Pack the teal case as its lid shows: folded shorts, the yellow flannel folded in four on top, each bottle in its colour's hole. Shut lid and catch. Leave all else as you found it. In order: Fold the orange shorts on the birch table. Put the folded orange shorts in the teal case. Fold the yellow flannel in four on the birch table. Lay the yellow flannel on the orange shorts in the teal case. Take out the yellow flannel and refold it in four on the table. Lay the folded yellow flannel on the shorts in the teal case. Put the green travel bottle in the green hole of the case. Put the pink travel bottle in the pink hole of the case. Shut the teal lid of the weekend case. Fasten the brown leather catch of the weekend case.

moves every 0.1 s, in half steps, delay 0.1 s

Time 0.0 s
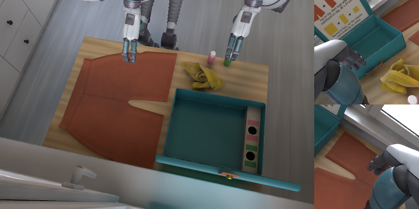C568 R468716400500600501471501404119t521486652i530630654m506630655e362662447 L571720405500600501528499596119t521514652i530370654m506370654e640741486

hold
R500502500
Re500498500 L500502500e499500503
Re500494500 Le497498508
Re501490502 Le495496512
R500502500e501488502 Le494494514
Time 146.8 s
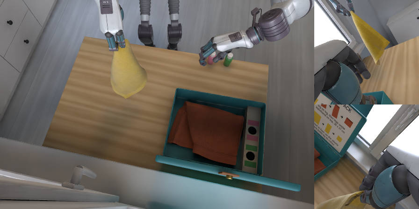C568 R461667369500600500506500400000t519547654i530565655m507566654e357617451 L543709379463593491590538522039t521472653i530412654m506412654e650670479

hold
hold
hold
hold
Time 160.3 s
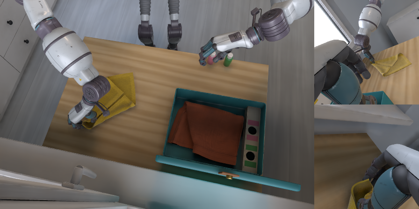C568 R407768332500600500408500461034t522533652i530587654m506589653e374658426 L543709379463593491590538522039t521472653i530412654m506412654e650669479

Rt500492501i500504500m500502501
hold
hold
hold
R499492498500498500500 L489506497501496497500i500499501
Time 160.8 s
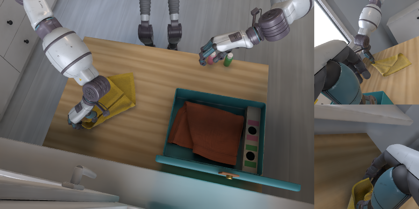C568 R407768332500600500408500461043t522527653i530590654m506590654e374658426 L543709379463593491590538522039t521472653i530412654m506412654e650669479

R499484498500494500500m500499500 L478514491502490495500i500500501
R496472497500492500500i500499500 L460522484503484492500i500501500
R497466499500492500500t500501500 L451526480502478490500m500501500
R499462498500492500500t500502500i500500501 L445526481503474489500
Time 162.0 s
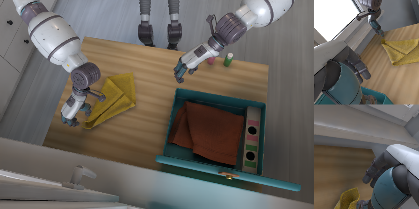C568 R405752333499600500423500436040t521528653i530588654m506588654e363649435 L518724370482598489581520555037t521471653i529413654m506413654e638662458

R483478515500472500500t500501500i500499500m500499500 L448524486504484494500
R483478515499472498500t500503500 L448524486504484494500
R481480516499472498500t500501500e451504545 L449524488504484494500
R479484520500472500500t500502500i500498500e450518546 L449522488505484493500
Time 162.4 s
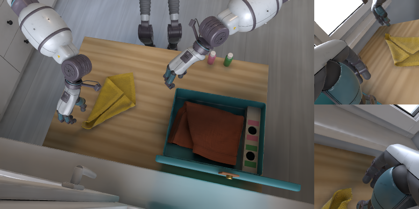C568 R402747335499600500437499422039t521529653i530588654m506587654e355647442 L508728367488599491575515564037t521471653i529414654m506413654e630661449

R480486522500474500500t500499500i500501500e452516547 L451520487504484494500
R482490518500478500500i501500500 L459516490504488494500
R489490513499484498500i500501500 L470512493503490496500
R495494507 L485506497
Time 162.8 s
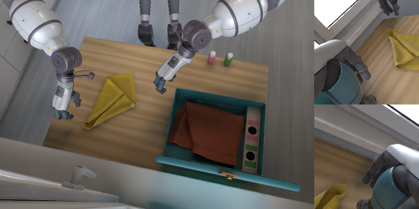C568 R398744339499600500452499412038t521529653i530587654m506587654e346649451 L498733364493600493568510572037t521471653i529414654m506413654e621662440

R497498504502498499500
Ri500499500
hold
R501502502500498500500t500501500 Lm500501500
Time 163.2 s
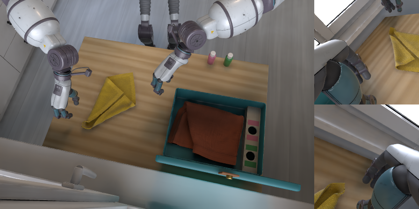C568 R397743340500600500455500410038t521529653i530587654m506587654e345649453 L496733364494600494566509574037t521471653i529414654m506413654e619662438

R504502507500492500500t500503500i500499500m500499500 L495502498499502498500
R506500517500486500500t500501500 L491504496499506498500t500499500i500501500
R511500526500478500500t500502500i500499500 L487506493502508499500t500497499e485492488
R513500534500470500500t501506499i500496499m500498500 L484508490502510499500t500493499i500503500m500501500
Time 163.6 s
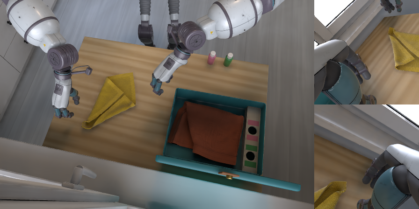C568 R398743341500600500459500409036t521530653i530586654m506587654e343649454 L496734364494600493567509574037t521471653i529414654m506414654e618662437

R516502536500466500500t500499500i500500501m500501500e474500536 L481510489499512498500t500498500i500501500
R516500536499464498500t500504500i500497500m500499500e475498535 L478510489499512498500t500497500i500502500m500501500
R519502537499464498500t499498501i500501501 L478510491502510499500t500502500i501500500
R519502537502466499500t500501500i500498499 L478510491502510499500t500499500i500501500
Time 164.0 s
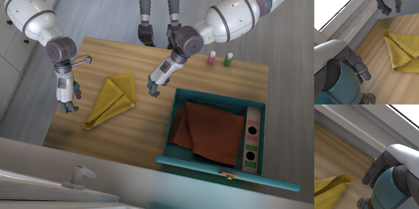C568 R401743349499600500482500402033t522532653i530585655m506586654e338649461 L492736362495600494573508568031t521467653i529416654m506415654e614662434

R519506537502466499500t500506499i500495499m500497500 L478514493502512499500t500494499i500504499m500502499
R520502535500466500500t500501500i500498500 L476512492500512500500t500499500i500502500m500503500
R520504535500466500500t500501500m499500500 L476512492500512500500t500498500m500501500
R520502535501466497500t500504499i500498499m500499499e481520528 L475512495499512498500t500502501i500498501
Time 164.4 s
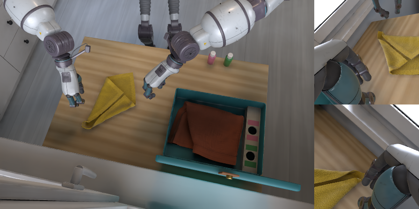C568 R405744356499600500506500400025t522536653i530581654m506583654e334650467 L487738360495600496579506562025t522463652i530419654m506416654e610663431

R522504534501466497500t500499500i501500500m500501500 L474512498501512497500t500502500
R520506535502464499500t500502500i500498500m500499500 L474514498501510497500t500497500i500502500m500502500
R524502533500464500500t500498501i500502501m500500501 L473512496502512499500t500500501i500501500m500501500e474502484
R524504533500466500500i500499501m500497501 L474514498502512499500t500501500m500500501
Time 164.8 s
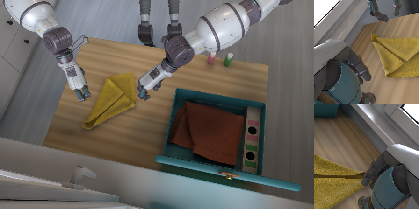C568 R410745363500600500531500405025t521536653i530581654m506583654e331653472 L482741359496600497583505555027t521465653i530417655m506417654e605664428

R526506534502466499500t500503500i500498500m500499500 L470512499501512497500t500496499i500504499m500501500
R526508534502466499500t500501500i500499500m500499500 L466514499501512497500t500499500i500501500m500501500
R528508533502466499500i500499500m500499500e498498501 L466514499499512498500t500500501m500501500
R528510533502466499500m500498500e499498498 L466514499500512500500t500497500i500502500m500502500
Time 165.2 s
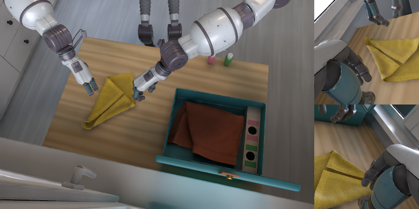C568 R415746370499600500553500415022t522538653i530579655m506582654e330653474 L476743359497600498588503547022t522462653i530421654m506418654e599665424

R532508531500466500500t500501500i500498500m500499500e502500495 L467512501500512500500t500499500i500501500m500501500
R532512531500464500500t500505499i500496499m500499499e501506493 L465516502501512497500i500501500
R531510529502464499500t500499500i500499500m500499500e503506492 L463516503501512497500t500496499i500502500m500501500
R531512529502466499500t500502499i500497499e504508491 L462516504501512497500t499500500i500500501
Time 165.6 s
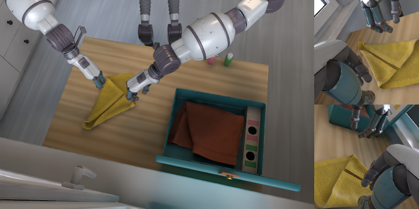C568 R420747376499600499570500428021t522538653i530578655m506580654e330653473 L470746359498600498591503540020t522461653i530422654m506419654e593668421

R531514529502466499500t500499500i500501500e505510488 L464516505501512497500t499500500i500499500
R531514529502466499500t500498500 L464518505501512497500t500497499i500502499m500502499
R530516527500466500500t500502500i500498500m500499500 L467522506502512499500t500500501i500502500m500501500
R532518526500464500500t500499501i500500501 L466522508500512500500t500501500i500499500
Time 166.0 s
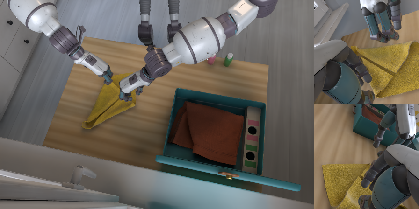C568 R427750382500600500585500448018t522539652i530576654m506579654e331655471 L462749360500600499595501532019t521461653i530422655m506420654e585671418

R534522527500464500500t500499500i500501500 L464522509500512500500t501497499i500502499m500501500
R537526528502466499500t500506499i500496499m500497499 L463524510500512500500t500499500i500501500m500501500e462516488
R538534526502466499500t500501500i500499500m500499500e518514469 L463530510500512500500i500502500m500504500
R534542523502466499500i500499500 L465534511500512500500t500496499i500502499m500501499
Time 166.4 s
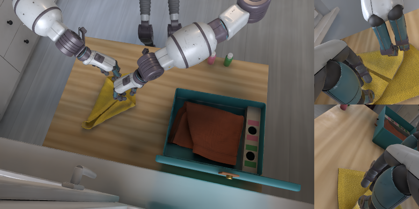C568 R434754389500600499596500473018t522539653i530576654m506578654e334659467 L454754362500600500597500523015t522458652i530424654m506422654e579675416

R526550516500468500500t501507498i500495498m500497499 L472544507500512500500t501486496i500508497m500505498
R517554511500474500500t500499500i500501500m500499500 L480550506498510501500t500501500i500498500m500499500
R507550505500484500500t500501500i500499500 L488550504t500498499i500501500m500501500
R501540502t500505499i500497500m500499500 L495542503500502500500t501495499i500503500m500502500e490520503
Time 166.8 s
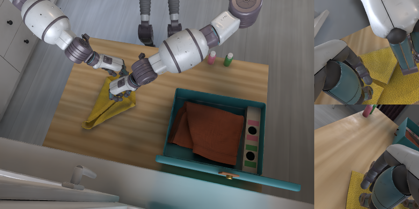C568 R440764392500600500600500495009t522544652i530572653m506576654e338664460 L448763364500600500599500515003t522450651i530429652m506425653e573682415

R500522500t501513496i499491497m500496498 L498524501t501489497i500507498m500504499
R500508500t500497501i500502501m500500501 Lt501491497
Rt499493502m500500501 Lt499511503i500495502m500498501
Lm500497502
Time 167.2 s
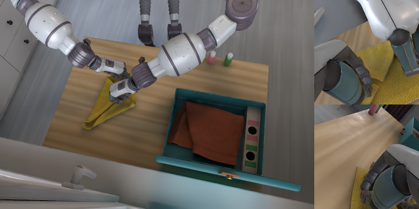C568 R440769393500600500600500498000t522550650i529568653m506574653e339667458 L447769364500600500599500514000t522446650i530431652m506428653e571685415

Li500495502
Ri500501500
hold
hold
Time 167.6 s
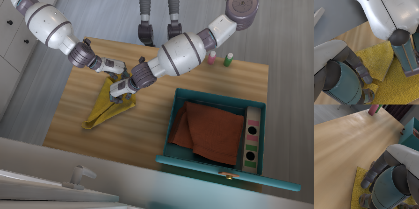C568 R440769393500600500600500498013t521541653i530575655m506575654e339667458 L448768364500600500599500514013t521459653i530425654m506425655e571685415

R500502500
R500504500
R500506500
R500506500
R500506500
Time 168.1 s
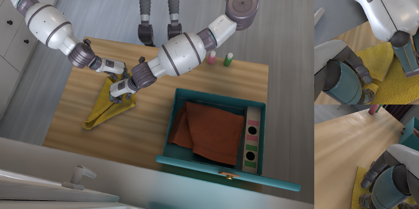C568 R440770393500600500600500498014t521541653i530575655m506575654e339668458 L448768364500600500599500514013t521459653i530425654m506425655e571685415

R500504500
R500504500
hold
Rm500501500
R500504500
hold
hold
Rt501500501
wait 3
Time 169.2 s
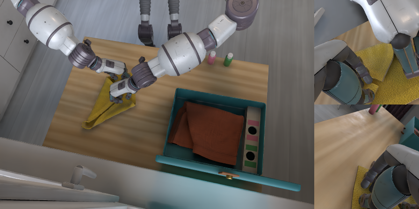C568 R440771393500600500600500498013t521541654i530575655m506575654e339668458 L448768364500600500599500514013t521459653i530425654m506425655e571685415

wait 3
Rm500501501 L500502500
Rt501499500
L500504500
Rt501499499
hold
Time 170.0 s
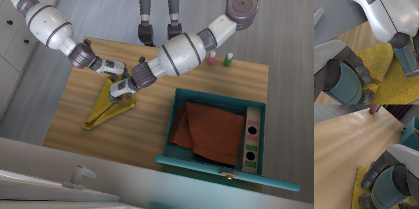C568 R440771393500600500600500498014t521541654i530575655m506575655e339668458 L448769364500600500599500514013t521459653i530425654m506425655e571685415

L499502498
hold
L500504500
hold
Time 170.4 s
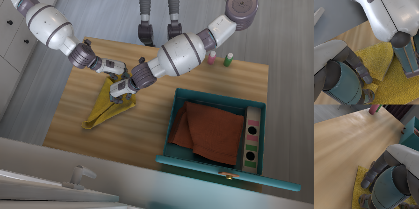C568 R440771393500600500600500498014t522541653i530575655m506575655e339668458 L447769364500600500599500514013t521459653i530425654m506425655e571685415

Rt500500501i499501500
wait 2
Ri500501500m500501500 L499504498
Lt500501500
Ri501501500 L500502500
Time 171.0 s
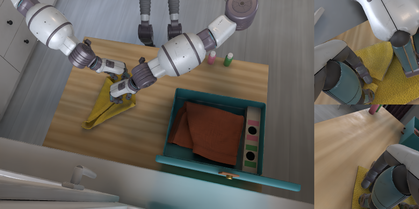C568 R440771393500600500600500498014t521541653i529575654m506575655e339668458 L448769364500600500599500514013t521459653i530425654m506425655e571685415

hold
hold
L504502494
L507500487
L511500478i500499501
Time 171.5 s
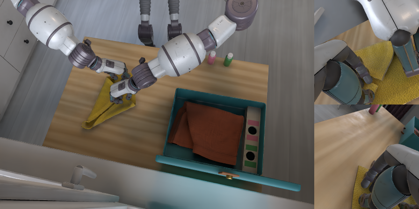C568 R440771393500600500600500498014t521541653i530576654m506575654e339668458 L448769364500600500599500514013t521459653i530425654m506425655e571686416

Rt500499500i500499500m499500500 L515500472
L518502469
L516502469i500501499
L516502469
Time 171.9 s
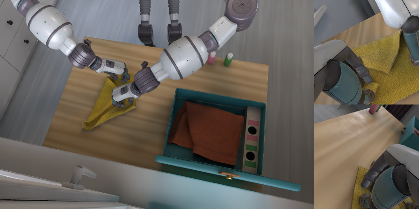C568 R440771393500600500600500498014t521541653i530575654m505575654e339668458 L451769358500600500599500514014t522459653i530424655m506425655e571687416

Rm501500500 L516502469
L518502469e497498499
L516500469
Ri500500501 L516500469
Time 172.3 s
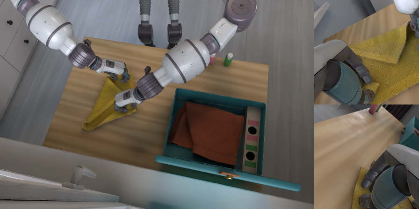C568 R440771393500600500600500498014t522541653i530575654m506575654e339668458 L454769352500600500599500514014t522459653i530425654m506425655e570688416

L516502469
L516500469m500500499
R500506500 L518500469
L516500469
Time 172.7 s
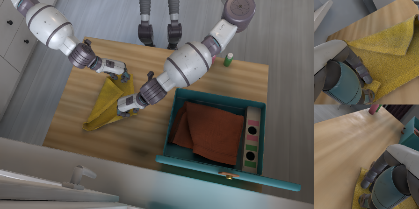C568 R440771393500600500600500498014t522541653i530574655m506575654e339668458 L457769346500600500599500514013t522459653i530425654m506425654e569689416

R500504500i500501500 L514500470t499500501m500500501
Rt499500500m500500501 L514498470t500498500
L514496470t500494498i500503499m500501500
Ri500501500 L515488472t501493498i500504499m500502499e494490496
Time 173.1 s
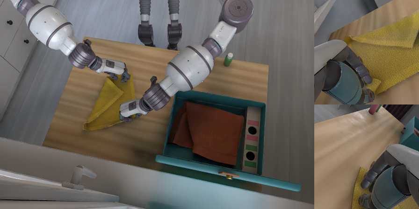C568 R440771393500600500600500498014t522541653i530574655m506575655e339668458 L461769340500600500599500514013t521459653i530425654m506425655e567690416

L512482476t500495499
L512476480t500500501i500500501
Ri500502500 L508474485t500505501i500496501m500498500
L507470487t500508501i500494501m500496501
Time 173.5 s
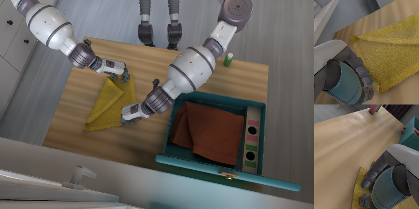C568 R440771393500600500600500498014t521541653i530575655m506575655e339668458 L463765336500600500599500514006t522454652i530428654m506426654e566689415

Rm500501500 L505470488t500505501i500497501m500498501
Ri500501500 L504474491t500505500i500497500m500497500
L502482495m500498500
L501490497t500502500
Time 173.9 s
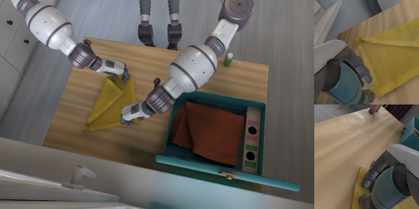C568 R440771393500600500600500498014t521541653i530575654m506575655e339668458 L464759334500600500599500514017t522461653i530424655m506423654e566686415

hold
hold
hold
R499492498 L494504505t500499500m500501500
R499480498m499500499 L489508513t500498500i500501500
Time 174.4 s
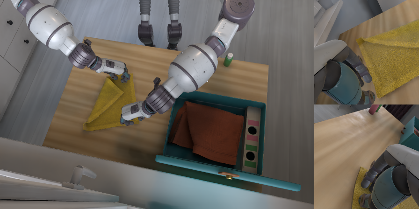C568 R440771393500600500600500498014t521541653i530575654m506575655e339668458 L464758333500600500599500514019t522462653i530423654m506422654e566686414

R499462494 L482514523t500497499
R501454488500502500500i500499500m500500499 L478516527t500493498i500503499m500502499e503498501
R504464469501504502500m501500500 L478518527t500499500i500501500m500502500
R507482452501506502500t501500500m501500501e521488471 L482516523t500498500i500501500m500501500
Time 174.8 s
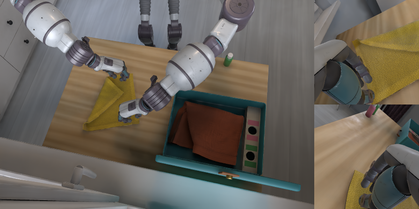C568 R440763391500600500600500497014t521541653i530575654m505575654e338666459 L460761338500600500599500514013t522457652i530424654m506423654e567686415

R508496442500508500500m500500501e526496467 L488514515500498500500t500503501i500499501
R507498440500508500500e523498470 L492512511t500499500
R506500441500508500500e525502469 L493510508t501493498i500505499m500503499
R505502444500506500500e526504468 L494514510t500499500i500501500m500500501
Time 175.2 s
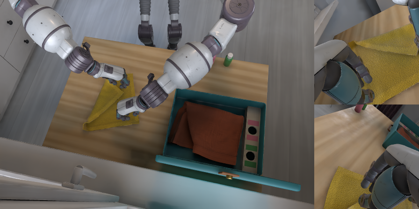C568 R442762379500600501600500492014t522541653i530575654m506575655e343665453 L458764341500600500599500515014t522458653i530424655m506424654e567686415

R500514453500506500500 L495518507t500496499i500504499m500502500
R497532468 L498528505t499505502i500498501m500499501
R495540482 L499528503
R497532490 L499516498
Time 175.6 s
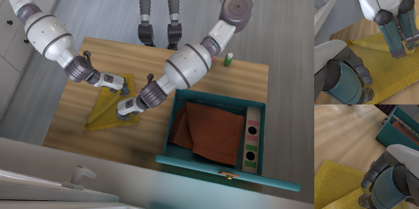C568 R442766371500600501599500488014t522541653i530575654m506575655e348667448 L457768343500600500599500515010t522456653i530426654m506425654e567688415

R498518496 L500508500
R500506500498500501500
hold
hold
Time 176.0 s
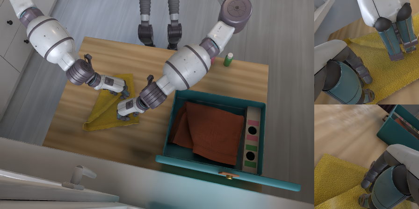C568 R442769370500600500599500488014t522541653i530575654m506575655e349670447 L457770343500600500599500515014t521459654i530425655m506425655e566690415

hold
L499502498
L500504500
L500506500
L500506500
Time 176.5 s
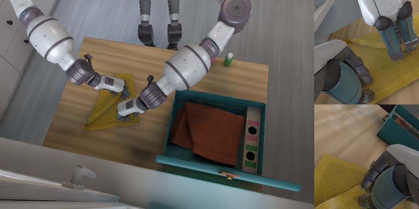C568 R442769370500600500599501488014t522541653i530575654m506575655e349670447 L457770342500600500599500515014t521459654i530425655m506425655e566690415

L500506500
L500506500
Lt500500499
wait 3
Li500500499
Lt501500500
hold
hold
Lt500499500m500501500
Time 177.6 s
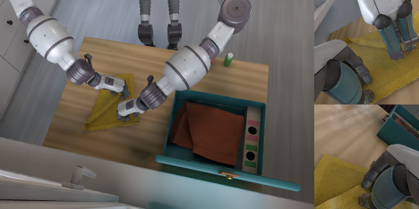C568 R442769370500600500599501488014t522541653i530575654m506575655e349670447 L457770342500600500599500515014t521459653i530425654m506425655e566691415

Lt501495499i500502500m500502499
R500502500 Lt501491498i500504499m500503499
L500506500m500503499
R500504500 Lt500495499i500503499
Lt500499500i500501500
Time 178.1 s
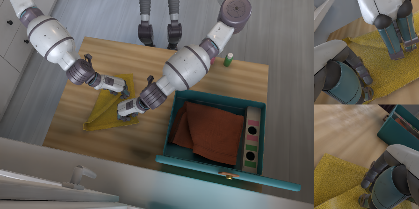C568 R442770370500600500599501488014t522541653i530575654m506575655e349670447 L457771342500600500599500515004t522452651i530428653m506428653e566691415

Lt500502500
Lt500503501i500499501
R499502498 Lm500500501
L502506499t500503501m500499501
R500504500t499500500
hold
L500506500
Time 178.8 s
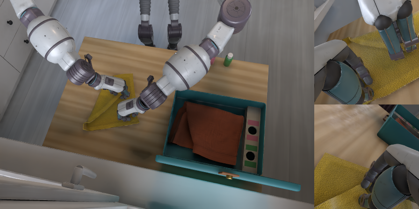C568 R442770370500600500599501488014t522541653i530575654m506575655e349670447 L457771342500600500599500515006t522455652i530428654m506428654e566691416

Lt500502501
Li500498501
hold
R494502501
R486500503i500501501
R474500507 Li500499500m500500501
R469502509t501500500
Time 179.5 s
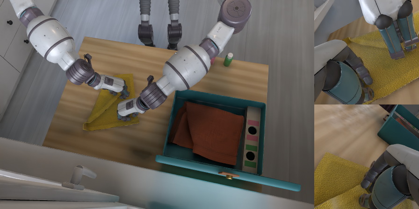C568 R440770370499600500599501488014t521541653i530575655m506575655e348670448 L457771342500600500599500515007t522455653i530428654m506428654e566691415

R465502511
R465502511i500499499
R465502511t501499500e483496520
R467502510i500499499e483494520
